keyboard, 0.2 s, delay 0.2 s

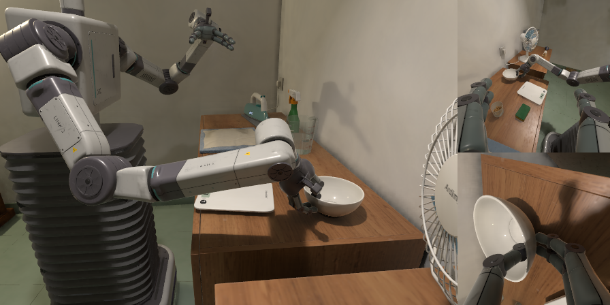R 211 378 594, 51 82 25, -73 57 -38, 0, tips 0 -7 144, 12 10 146, -12 9 146. L -59 -15 1037, 27 36 -89, -94 -10 -33, 126, tips 0 75 145, 12 -74 147, -12 -74 147. Camera 1220, -1 37 93, 100 2 0

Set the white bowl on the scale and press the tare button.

R> r8 thumb 0 1 -1 index 0 -2 -1 middle 0 -1 -1
